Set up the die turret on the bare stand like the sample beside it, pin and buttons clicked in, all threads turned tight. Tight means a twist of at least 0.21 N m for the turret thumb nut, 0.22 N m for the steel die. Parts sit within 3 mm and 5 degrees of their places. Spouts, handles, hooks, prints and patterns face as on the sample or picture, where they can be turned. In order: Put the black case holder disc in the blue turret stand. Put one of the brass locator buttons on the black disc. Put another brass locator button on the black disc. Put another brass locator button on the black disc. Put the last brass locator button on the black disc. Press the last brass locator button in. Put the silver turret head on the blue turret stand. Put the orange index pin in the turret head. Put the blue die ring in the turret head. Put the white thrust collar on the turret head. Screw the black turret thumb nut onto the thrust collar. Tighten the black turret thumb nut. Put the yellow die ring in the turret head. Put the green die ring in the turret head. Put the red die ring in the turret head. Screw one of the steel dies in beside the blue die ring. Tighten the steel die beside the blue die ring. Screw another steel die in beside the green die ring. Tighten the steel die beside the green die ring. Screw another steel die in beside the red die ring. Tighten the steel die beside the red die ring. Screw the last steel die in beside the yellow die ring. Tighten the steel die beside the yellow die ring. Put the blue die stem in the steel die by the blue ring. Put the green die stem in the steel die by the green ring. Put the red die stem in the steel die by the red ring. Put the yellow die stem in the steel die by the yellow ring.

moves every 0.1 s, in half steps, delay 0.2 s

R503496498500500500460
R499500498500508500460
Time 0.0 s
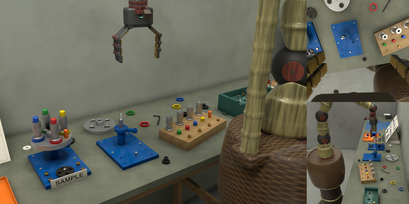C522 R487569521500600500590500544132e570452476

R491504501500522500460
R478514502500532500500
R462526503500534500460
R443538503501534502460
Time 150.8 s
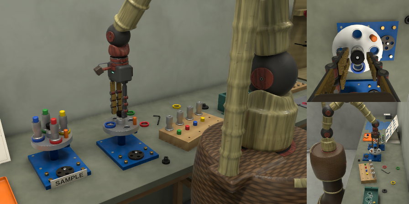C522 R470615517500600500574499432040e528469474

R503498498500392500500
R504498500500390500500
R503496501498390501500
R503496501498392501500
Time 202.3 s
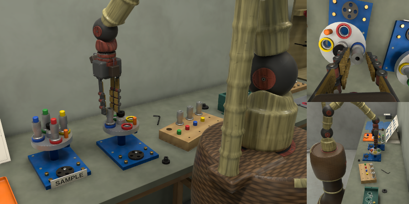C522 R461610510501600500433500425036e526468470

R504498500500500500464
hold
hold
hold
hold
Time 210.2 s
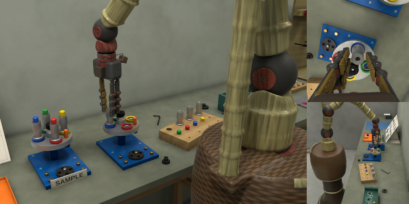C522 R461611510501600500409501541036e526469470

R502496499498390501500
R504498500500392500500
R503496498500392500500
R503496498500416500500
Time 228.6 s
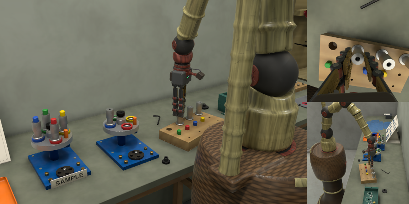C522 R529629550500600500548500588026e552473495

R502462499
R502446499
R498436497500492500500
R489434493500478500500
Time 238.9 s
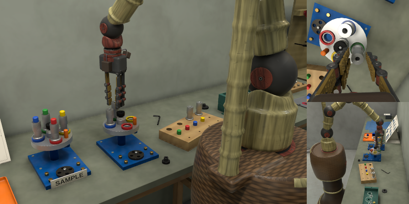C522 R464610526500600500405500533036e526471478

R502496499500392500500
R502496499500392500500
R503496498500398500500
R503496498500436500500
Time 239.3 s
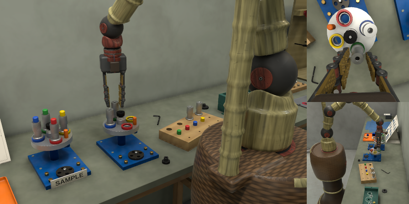C522 R464610526500600500407500464036e526471478

R503496498500476500500
R503496501
hold
R503498501500500500464
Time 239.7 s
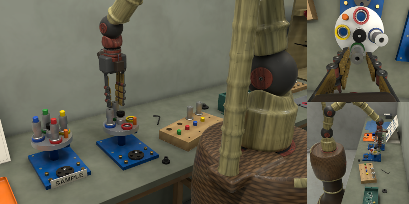C522 R464610526501600500427500431036e526471478

hold
hold
hold
hold
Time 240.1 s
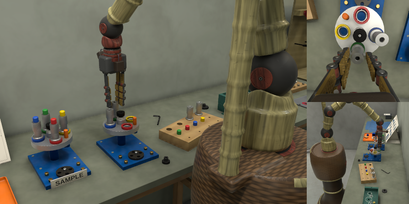C522 R464610526501600500427500431032e526471478

hold
hold
hold
R503496498501508502500
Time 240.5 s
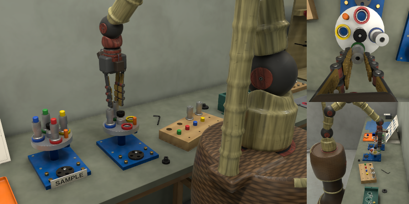C522 R464610526501600500427500431027e526471478

R503496498501546502500
R502496499500584500500
R502496499498604501500
R502496499498610501500
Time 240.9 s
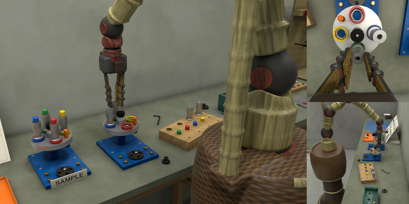C522 R464610526500600500410501457026e526471478

R502496499500610500500
R502496499501608502500
R502496499501610502500
R502496499501610502500
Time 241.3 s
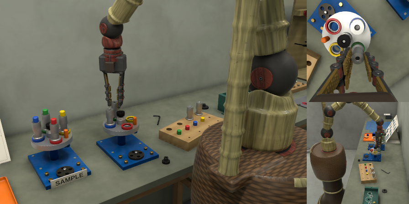C522 R464610526501600500406501534026e526471478

R502496499501608502500
R502496499501608502500
R502496499501610502500
R502496499501610502500
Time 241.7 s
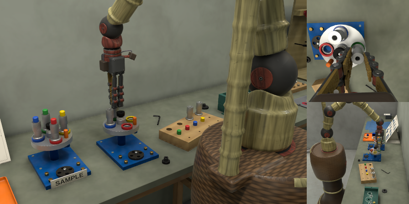C522 R464610526501600500459501591026e526471478

R502496499501610502500
R502496499501608502500
R502496499503608501500
R502496499503610501500
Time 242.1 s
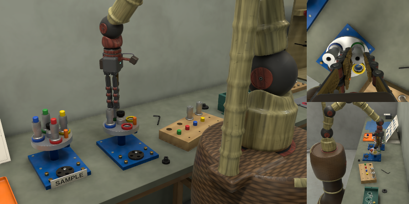C522 R464610526501600499536500593026e526471478

R502496499503610501500
R502496499501608502500
R502496499501608502500
R502496499500610500500
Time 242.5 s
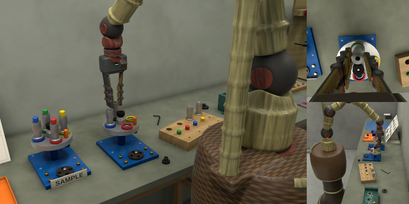C522 R464610526501600500592500539026e526471478

R502496499500610500500
R502496499500608500500
R502496499500608500500
R502496499501610502500
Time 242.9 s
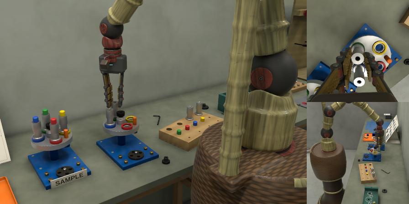C522 R464610526501600499592499462026e526471478

R502496499501610502500
R502496499500608500500
R502496499500608500500
R502496499500610500500
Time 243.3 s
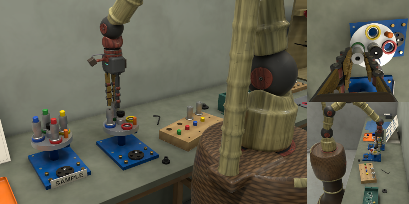C522 R464611526500600499537499407026e526471478

R502496499500610500500
R502496499500602500500
R502496499500564500500
R502496499500524500500
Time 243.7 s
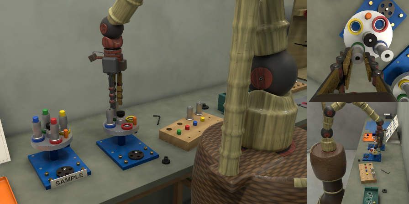C522 R464611526500600499461499408026e526471478

hold
hold
R502496499500500500510
hold
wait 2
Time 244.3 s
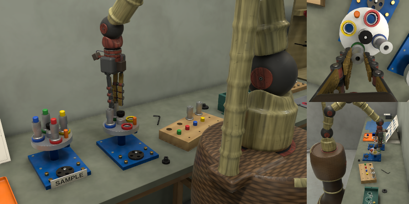C522 R464611526500600499451499413026e526471478

hold
hold
hold
hold
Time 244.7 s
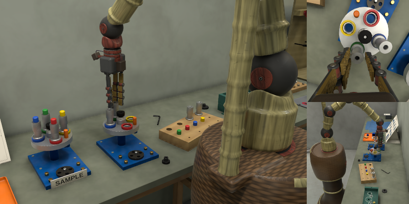C522 R463610526500600499451499413036e526471478

R504496500500492500500
R504496500500454500500
R503496498500416500500
R503496498500396500500
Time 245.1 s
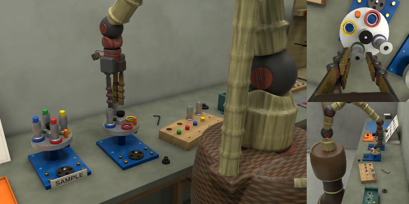C522 R464610526500600499463499407036e526471478

R503498498500392500500
R504498500500392500500
R504496500500392500500
R503496501498392501500
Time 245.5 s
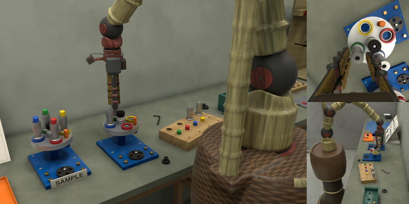C522 R464611526501600500529499404036e526471478

R503496501498390501500
R503496501500390500500
R504496500500392500500
R503496498500392500500
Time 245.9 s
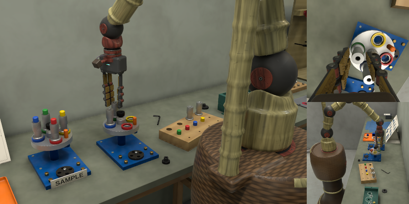C522 R464610526501600500593499463036e526471478

R504498500500392500500
R503498501500392500500
R503496501500392500500
R503496501500392500500
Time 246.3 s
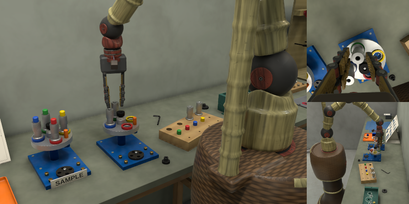C522 R464611526501600500591499540036e526471478

R502496499500392500500
R502496499500392500500
R503496501500390500500
R503496501500390500500
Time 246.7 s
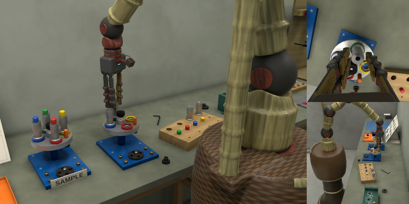C522 R464610526500600500535500594036e526471478

R502498499500392500500
R502498499500392500500
R503496498500392500500
R503496501500392500500
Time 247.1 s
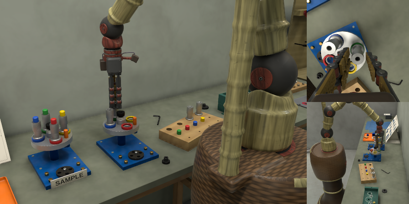C522 R464611526500600500458500591036e526471478

R503496501500392500500
R502496499500392500500
R503496498500392500500
R503496498500392500500
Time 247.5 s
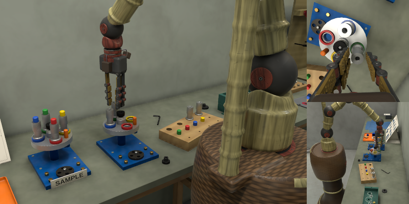C522 R464610526500600500406500533036e526471478

R503498498500392500500
R502496499500392500500
R502496499500398500500
R503496501500434500500
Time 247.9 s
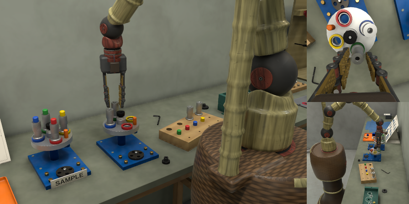C522 R464611526500600500406500465036e526471478

hold
hold
hold
R503496498500500500464
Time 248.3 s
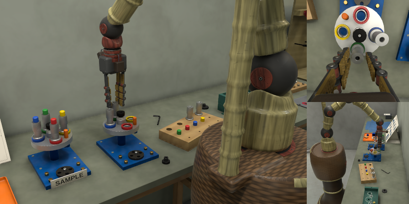C522 R464610526500600500426500432036e526471478

hold
hold
hold
hold
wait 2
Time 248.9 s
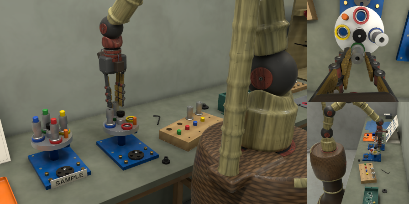C522 R464610526500600500427500432028e526471478

hold
hold
hold
R502498499500524500500
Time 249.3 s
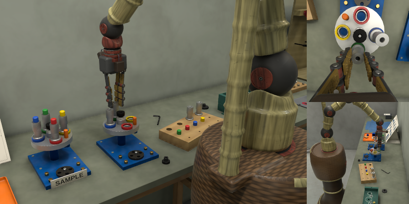C522 R464610526501600500427500432026e526471478

R502498499500566500500
R502498499501598502500
R502498499501608502500
R502498499501610502500
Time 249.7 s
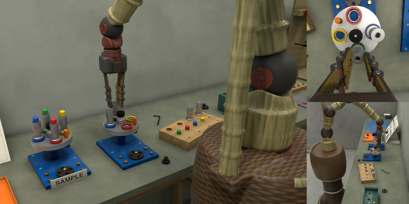C522 R464610526501600500410500457026e526471478

R502498499498610501500
R502498499498610501500
R502498499501610502500
R502498499501610502500
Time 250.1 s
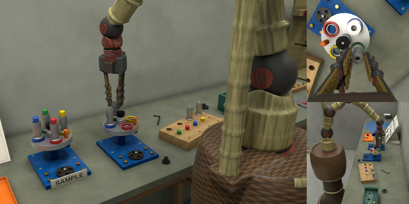C522 R464610526501600500410501544026e526471478

R502498499501610502500
R503498501501610502500
R503498501501610502500
R503498498501610502500
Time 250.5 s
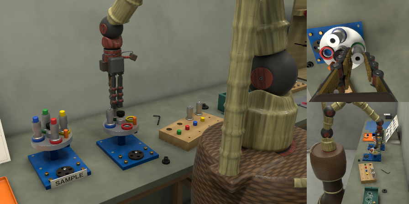C522 R464611526501600500469500595026e526471478

R503498498501608502500
R503498498501608502500
R503498498500608500500
R503498498500610500500
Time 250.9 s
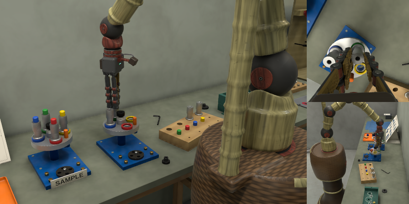C522 R464611526500600500546500589026e526471478

R503498498500610500500
R503498498500608500500
R503498498500608500500
R503498498500608500500
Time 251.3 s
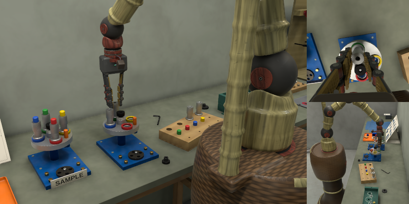C522 R464611526500600500592500538026e526471478

R503498498500608500500
R503498498500610500500
R502498499500610500500
R502498499500608500500
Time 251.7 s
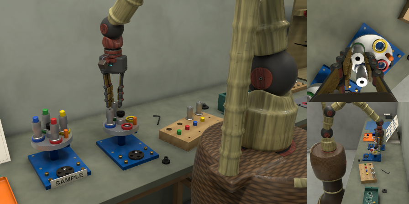C522 R464611526500600500588500452026e526471478

R502498499500608500500
R502498499500608500500
R502498499500610500500
R502498499500610500500
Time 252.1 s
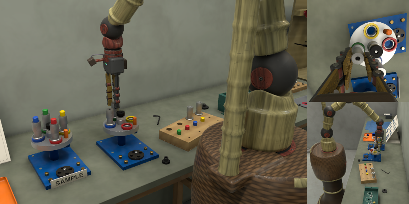C522 R464611526500600500537500407026e526471478

R502498499500608500500
R502498499500584500500
R502498499500542500500
R502498499500512500500
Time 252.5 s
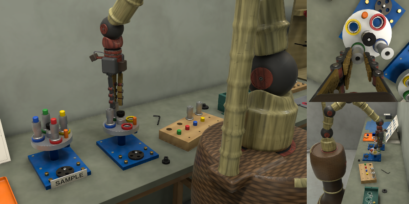C522 R464611526500600500461500408026e526471478

hold
hold
R502498499500500500510
hold
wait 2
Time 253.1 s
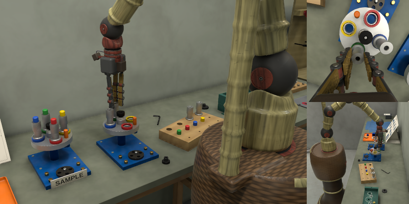C522 R464611526500600499450500413026e526471478

hold
R502496499
hold
hold
